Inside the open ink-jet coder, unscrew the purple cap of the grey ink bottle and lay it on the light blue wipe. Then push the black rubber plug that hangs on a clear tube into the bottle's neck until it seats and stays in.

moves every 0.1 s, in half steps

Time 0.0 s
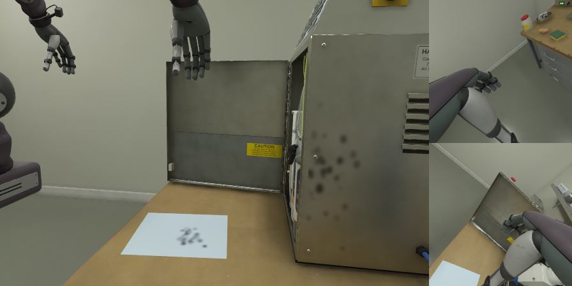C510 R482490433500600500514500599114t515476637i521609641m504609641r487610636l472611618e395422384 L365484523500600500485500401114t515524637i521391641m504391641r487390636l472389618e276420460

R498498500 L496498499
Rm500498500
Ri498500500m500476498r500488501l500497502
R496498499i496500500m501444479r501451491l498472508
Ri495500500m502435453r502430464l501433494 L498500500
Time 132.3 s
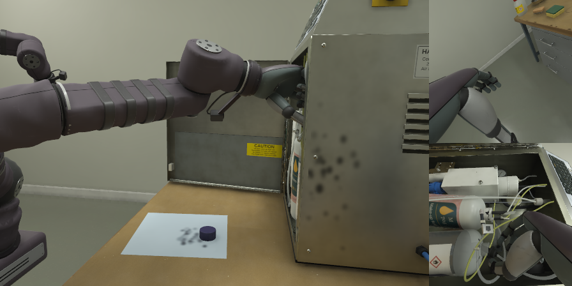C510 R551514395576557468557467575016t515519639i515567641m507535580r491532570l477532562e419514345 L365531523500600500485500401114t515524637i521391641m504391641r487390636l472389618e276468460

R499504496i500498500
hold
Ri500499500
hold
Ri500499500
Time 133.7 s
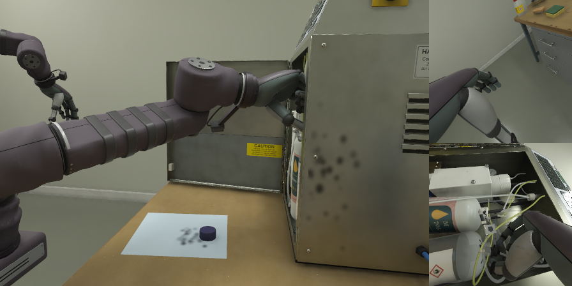C510 R552515395581553475553452569015t515519639i515564641m507535580r491532570l477532562e421527340 L365531523500600500485500401114t515524637i521391641m504391641r487390636l472389618e276468460

Rt500504500i500494500
hold
Rt500504500i500494499
Rt500504500i500494499
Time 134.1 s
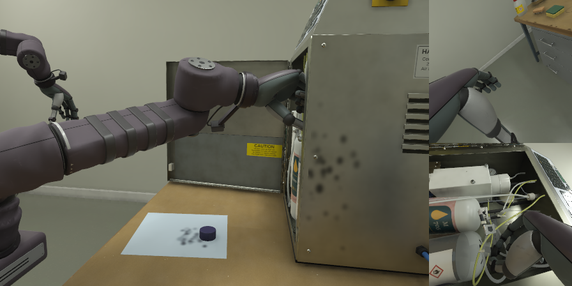C510 R552515394581553475554451569009t515523639i515558640m507535580r491532570l477532562e421527340 L365531523500600500485500401114t515524637i521391641m504391641r487390636l472389618e276468460

Rt500499500i500495500
Rt500499500i501500500
R498498501t501505499i501497498m500500499r500500499
Rt501508499i501494497m500500496r500500496l500500497
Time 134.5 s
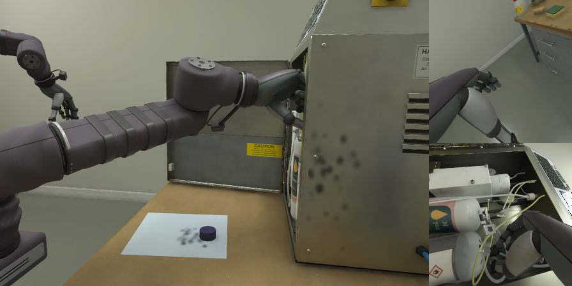C510 R552515394581553474554451569006t515524639i516556640m507535579r491532570l477532562e421527340 L365531523500600500485500401114t515524637i521391641m504391641r487390636l472389618e276468460

hold
Ri500494498m500500496r500500496l500501497
Rt501507499i501493498m500500496r500501496l500501497
Rt501505499i501495499m500500496l500501497
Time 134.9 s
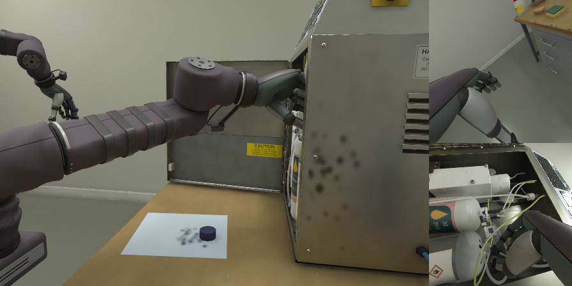C510 R552515394581553474554451569004t515526639i516554640m507535573r491533564l477533558e421527340 L365531523500600500485500401114t515524637i521391641m504391641r487390636l472389618e276468460

Rt501506499i501494499m500500496r500501497l500501497
Rt501508498i500492497m500500496r500501497l500501497
Rt502510498i501490496m500500496r500501497l500501497
R500498502495500503500t502512497i502489495m500501497r500501497l500501497
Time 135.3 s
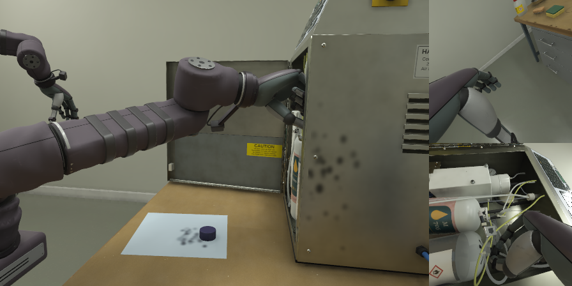C510 R552515395581553474554452569003t514526639i515554640m507535568r491534560l477534554e421527340 L365531523500600500485500401114t515524637i521391641m504391641r487390636l472389618e276468460

R499496504490500506500t502510498i502491497r500501498l500501498
R500494508483500510500t502511497i501489496m500502498r500502498l500501499
R501494511478500513500t501513496i501488495
R501494513476500515500t501515496i501487494
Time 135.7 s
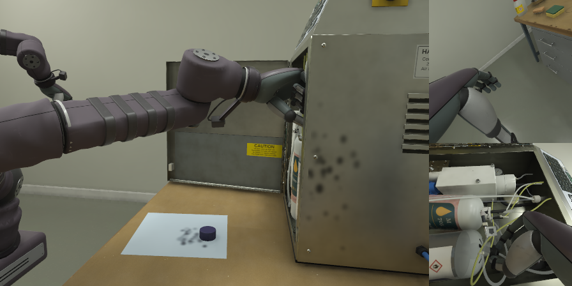C510 R552515395578555470556460573004t515525639i515552639m507537566r491536558l477535552e420519343 L365531523500600500485500401114t515524637i521391641m504391641r487390636l472389618e276468460

R501494513474500514500t501516496i502486495
R501494513473500516500i502487495
R503496513473500516500t501517496
R501498513473500516500e508444543
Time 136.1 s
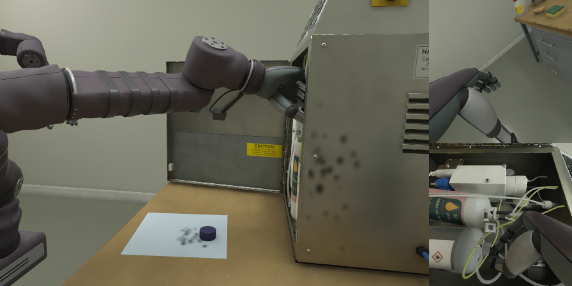C510 R552515396573556461559477578004t516525640i515551639m507537566r491536558l477535552e419507349 L365531523500600500485500401114t515524637i521391641m504391641r487390636l472389618e276468460

R501498511473500516500e510454542
R501498511478500513500
R499498510483500510500
R500498508488500507500
